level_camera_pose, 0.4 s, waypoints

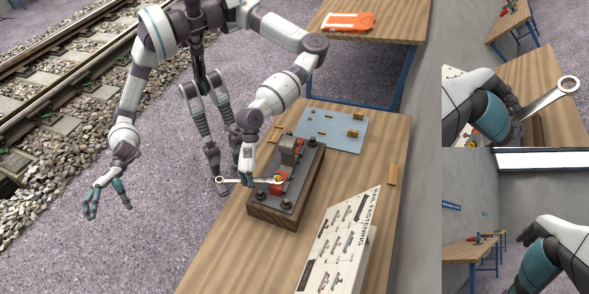R -562 838 555, 15 60 -79, -61 -57 -55, 119, tips 21 -14 152, 30 130 154, 6 130 155. L -43 925 699, 3 100 0, 14 0 99, 19, tips 23 -38 153, 31 -77 155, 6 -78 155. Base. Camera 1112, -12 71 69, 99 17 0
R360709389515560421439443445119t500500500i500500500m500500500 L489731425503600500514500599019t500500500i500500500m500500500 B500500500

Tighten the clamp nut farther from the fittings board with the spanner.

R359709389 L489731426502600500518499598005t502476492i499519493m500508497
